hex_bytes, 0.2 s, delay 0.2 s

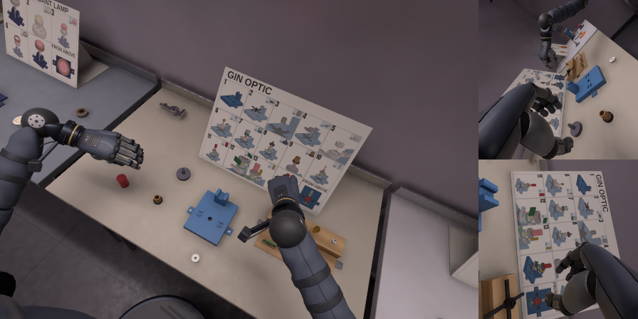R 203 610 309, 49 83 27, -28 -14 95, 21, tips 15 21 124, 15 72 125, 6 44 74, -10 41 66, -22 40 60. L -250 618 389, 46 87 14, -86 41 30, 50, tips 15 -14 124, 21 -79 125, 4 -79 125, -12 -80 122, -28 -82 110. Camera 1647, 10 82 57, 99 -12 0

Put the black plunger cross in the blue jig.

83879B86D86E81C7A8C7E80080080080080080080080080080080080080080080080080080080080080079B800800800800800800800800800800800800800800800
